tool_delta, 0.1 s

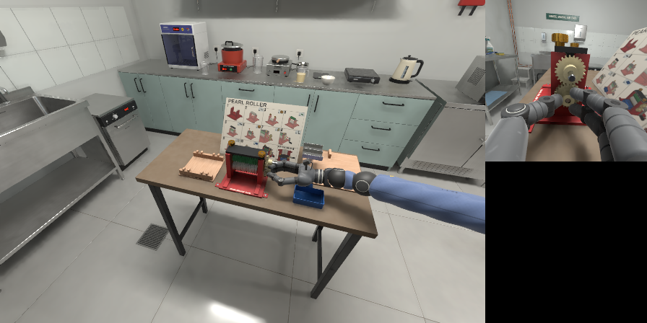R 127 573 628, -94 15 30, 31 -1 95, 10, tips 0 -17 175, 15 15 177, -15 16 177. Base. Head 2 39. Camera 649, 0 63 78, 100 1 0

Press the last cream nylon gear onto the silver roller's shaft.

R500500505500500500490t500513495i500492497m500489496 B500500500
